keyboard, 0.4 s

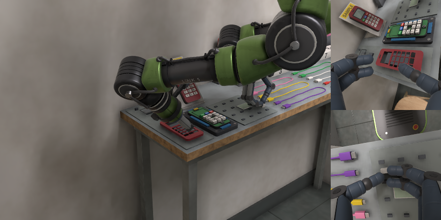R 288 520 1132, 21 97 -15, -83 9 -55, 3, tips 0 -11 130, 12 10 131, -12 8 130. L 12 451 951, 19 52 83, 68 54 -49, 40, tips 0 29 130, 12 -28 131, -12 -28 131. Base. Camera 534, -1 42 91, 100 3 0

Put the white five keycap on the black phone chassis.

R> a3 r7 i19 q15 j24 x3
